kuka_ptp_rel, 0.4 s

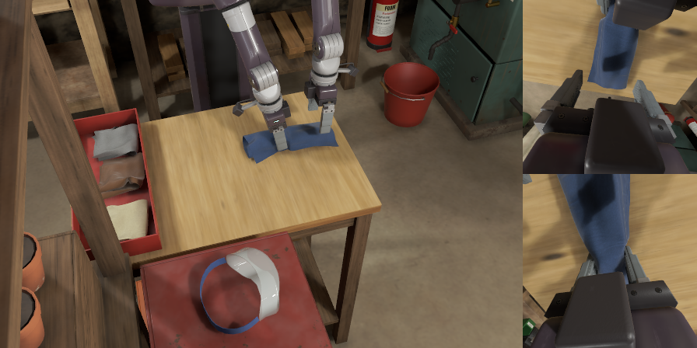R joints -26 69 26 51 16 28 -78, 505 63 818, 5 17 -98, 100 1 5, 49. L joints 0 56 19 82 12 20 -101, 505 177 872, 6 -7 -100, -100 0 -6, 94. Torso joints 815. Base. Camera 1571 -216 1874, -66 14 -74, 24 97 -3

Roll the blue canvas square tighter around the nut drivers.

R: GRIP(47.7)
SET_base({forward 0.0, left 17.1, turn_left 0.04})
